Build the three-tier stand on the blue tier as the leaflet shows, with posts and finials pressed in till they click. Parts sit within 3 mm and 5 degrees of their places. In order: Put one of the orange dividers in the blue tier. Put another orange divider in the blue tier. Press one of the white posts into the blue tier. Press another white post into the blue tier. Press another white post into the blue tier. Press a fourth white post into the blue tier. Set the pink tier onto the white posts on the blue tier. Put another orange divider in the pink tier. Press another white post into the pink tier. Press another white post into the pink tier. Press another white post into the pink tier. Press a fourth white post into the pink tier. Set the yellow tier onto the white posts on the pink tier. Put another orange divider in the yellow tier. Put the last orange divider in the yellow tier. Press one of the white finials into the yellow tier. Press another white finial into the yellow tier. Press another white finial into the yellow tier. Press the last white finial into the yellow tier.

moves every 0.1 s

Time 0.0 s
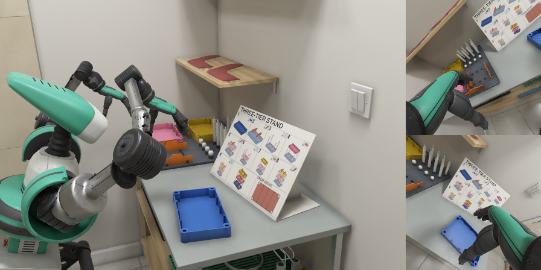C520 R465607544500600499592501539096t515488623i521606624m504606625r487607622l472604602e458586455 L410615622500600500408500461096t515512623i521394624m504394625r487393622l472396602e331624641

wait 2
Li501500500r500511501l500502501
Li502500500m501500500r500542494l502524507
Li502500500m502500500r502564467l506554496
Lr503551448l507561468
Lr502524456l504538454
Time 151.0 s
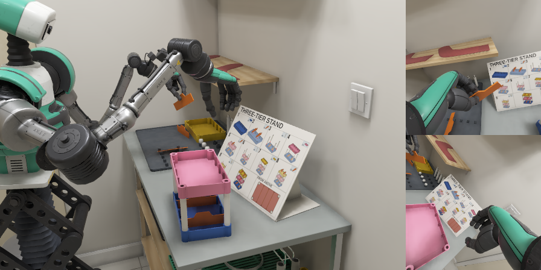C520 R505576502510599511566485573030t515525624i521569625m504569625r488570622l472572609e433574428 L474592615542588476423521440000t515459624i524446625m507446626r490457556l478458551e388627605

L510471471500518491500
L510472471500518491500
L510474471500518492500e513491504
L509482471501518494500e507491512
L507491472503518496500e503493512
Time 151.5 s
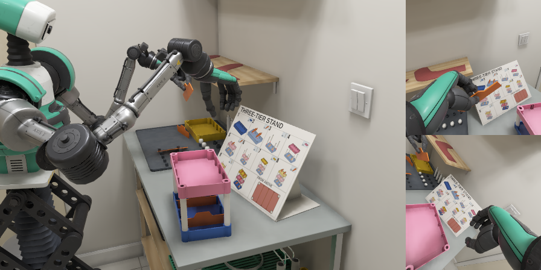C520 R505576502510599511566485573030t515525624i521569625m504569625r488570622l472572609e433573428 L479580600543583465411532467000t516459625i524445625m506446625r490457556l478458551e395623607

L506502473505518498500
L505509474506518500500
L505512473507518500500
L505512473507518500500
L504512473507518500500
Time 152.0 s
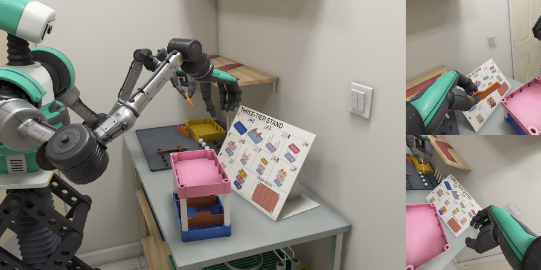C520 R505576502510599511566485573030t515525624i521569625m504569625r488570622l472572609e433574428 L481585586531588463406533501000t516459625i524445625m506446625r490457556l478458551e396622608

L504512473507518501500
L504512473508518501500
L505513473508518500500
L505513472507518500500
L504512472507518501500
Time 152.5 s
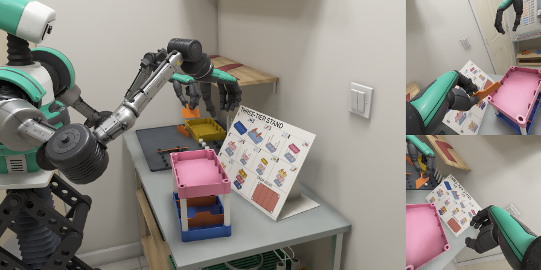C520 R505576502510599511566485573030t515525624i521569625m504569625r488570622l472572609e433574428 L483592572518593468411529535000t516459625i524445625m506446625r490457556l478458551e400619608

L504512472507518501500
L504512472507518500500
L504512472507518500500
L504512472507518501500e514493490
L504512472507518501500e515492488
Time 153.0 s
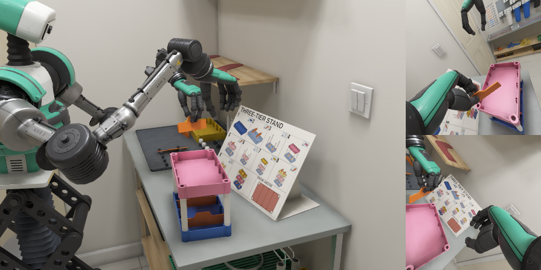C520 R505576502510599511566485573030t515525624i521569625m504569625r488570622l472572609e433574428 L485599558507597477427521565000t516459625i524445625m506446625r490457556l478458551e407615606

L504512471507518500500e515490489
L504512471508518500500e515486498
L504512471507518500500e516483500
L504512473507518500500e517481501
L504512472507518500500e517480497
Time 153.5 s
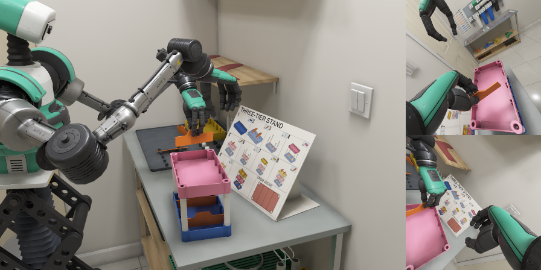C520 R505576502510599511566485573030t515525624i521569625m504569625r488570622l472572609e433574428 L487606544501599490452509587000t516459625i524445625m506446625r490457556l478458551e415608603

L503512471507517501500e518478495
L503512471507517501500e518476493
L503512473507517500500e518476491
L503511474506517500500e516480484
L502509479505513500500e511486482
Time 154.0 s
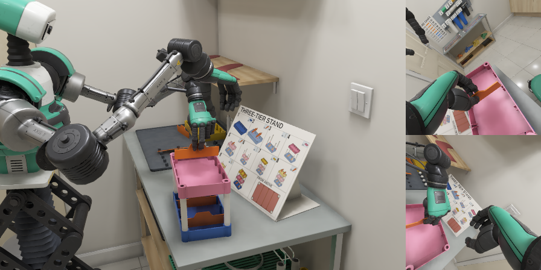C520 R505576502510599511566485573030t515525624i521569625m504569625r488570622l472572609e433574428 L489613531498600503480497598000t516459625i524445625m506446625r490457556l478458551e424596598

L501506486503509500500
L500502494
L499501498
L500500500500500500500
hold
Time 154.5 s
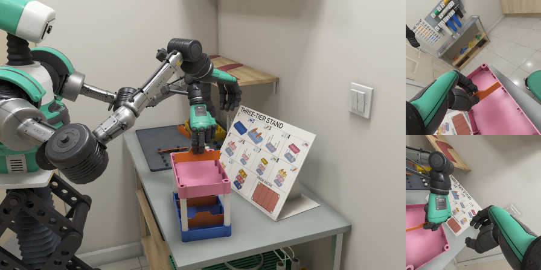C520 R505576502510599511566485573030t515525624i521569625m504569625r488570622l472572609e433573428 L489614528498600505485495599000t516459625i524445625m506446625r490457556l478458551e426594594

hold
hold
hold
hold
L499499501
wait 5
Lt501490497i498506498
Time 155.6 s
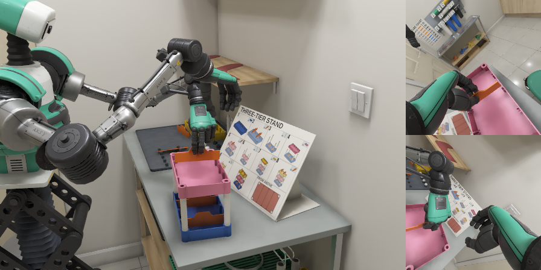C520 R505576502510599511566485573030t515525624i521569625m504569625r488570622l472572609e433573428 L489614528498600505485495599000t516459625i524445625m506446625r490457556l478458551e426594595

hold
hold
L499501500499500498500
L498502501498501495500
L498503502498501493500
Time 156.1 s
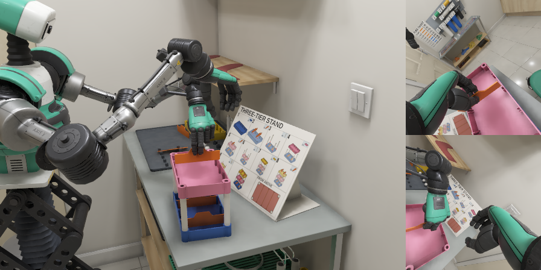C520 R505576502510599511566485573030t515525624i521569625m504569625r488570622l472572609e433573428 L489614528503600504486497599000t515460625i523445625m506446625r490457556l478458551e425595596

L498503503497501492500
L498504503498501494500
L499505501498501496500
L499507500499501498500
L500508500
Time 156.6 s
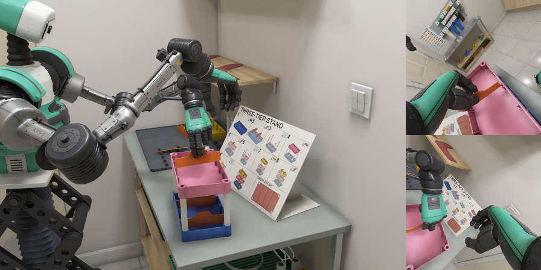C520 R505576502510599511566485573030t515525624i521569625m504569625r488570622l472572609e433573428 L489617529511599500488501599000t515460625i523445625m506446625r490457556l478458551e422599599

L499506500
L497504500
L497502500
L499503500500500501500
L500504500500500503500
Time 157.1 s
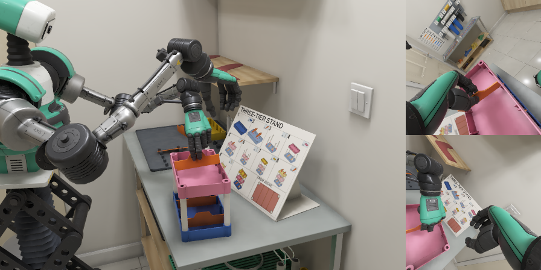C520 R505576502510599511566485573030t515525624i521569625m504569625r488570622l472572609e433573428 L488620529510600500488501599000t515460625i523445625m506446625r490457556l478458551e421601600

L501505500499500504500
L502505500499500504500
L502506500499500503500
L501508501500500502500
L501511501
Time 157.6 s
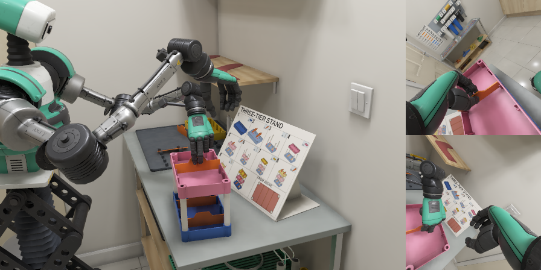C520 R505576502510599511566485573030t515525624i521569625m504569625r488570622l472572609e433573428 L489623529504600500488501599000t515460625i523446625m506446625r490457556l478458551e421601598

L501512500
L500511500
L500507500t500490497m500505498
hold
hold
L500500500t500495498i500503499m500502499
